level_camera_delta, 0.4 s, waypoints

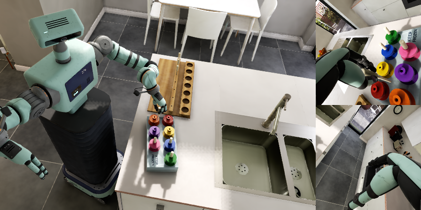R -317 657 288, 0 100 0, 89 0 -46, 81, tips 13 -10 103, 18 89 104, 3 90 105. L 77 950 738, 1 100 1, -81 0 59, 5, tips 13 -29 104, 21 -46 105, 5 -48 105. Base. Camera 1160, 6 77 63, 100 -8 0

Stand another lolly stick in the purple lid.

R500500500 L486510456499505500495t502486495i498507497m500507497 B500500500
